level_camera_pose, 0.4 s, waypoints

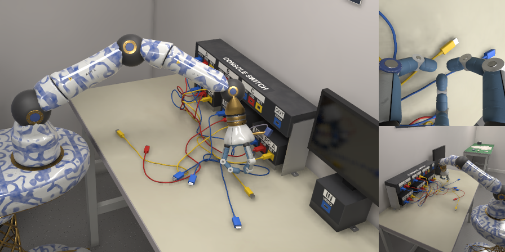R 226 858 1107, 20 88 -43, -61 -23 -76, 18, tips 0 -17 132, 15 8 133, -15 9 132. Base. Camera 909, 4 53 84, 100 -7 0
R556715527520588457439477424018t500500500i500500500m500500500 B500500500

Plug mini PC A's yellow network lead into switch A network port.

R559726522521586454439475425018
